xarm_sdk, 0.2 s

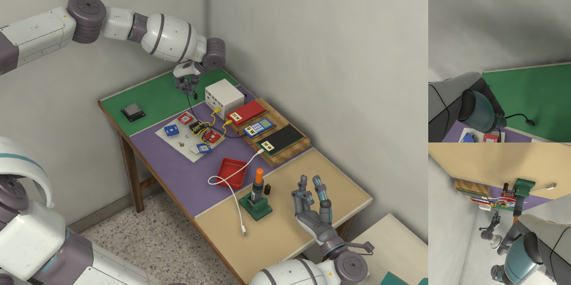R 748 -357 253, 32 64 69, -17 76 -63, 12, tips 21 35 153, 23 81 155, 9 55 93. L 777 323 90, 3 2 -100, 64 -77 0, 0, tips 22 -49 154, 25 -67 156, 9 -56 79. Base. Camera 87 -815 1234, 40 55 -74, 82 -58 1
right.set_servo_cartesian([747.5, -356.9, 253.4, -42.2, 20.9, -5.2])
right.set_gripper_position(88)
right.move_thumb(21.2, 35.1, 152.9)
right.move_index(23.0, 81.3, 154.5)
right.move_middle(9.0, 54.5, 92.6)
left.set_servo_cartesian([776.6, 323.4, 90.1, 179.8, -2.1, 39.7])
left.set_gripper_position(0)
left.move_thumb(21.5, -48.7, 154.4)
left.move_index(24.6, -66.8, 155.7)
left.move_middle(8.6, -55.8, 78.8)
base.move(0.0, 0.0, 0.0)

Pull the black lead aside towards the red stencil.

right.set_servo_cartesian([747.5, -356.9, 253.3, -42.2, 20.9, -5.2])
right.set_gripper_position(89)
right.move_thumb(21.3, 35.0, 152.9)
right.move_index(22.9, 81.9, 154.6)
right.move_middle(8.9, 54.5, 92.3)
left.set_servo_cartesian([768.1, 309.9, 78.1, 179.9, -0.9, 42.2])
left.move_thumb(22.9, -69.9, 146.5)
left.move_index(27.3, -48.1, 148.8)
left.move_middle(8.6, -55.5, 79.1)
base.move(0.1, 0.0, 0.0)
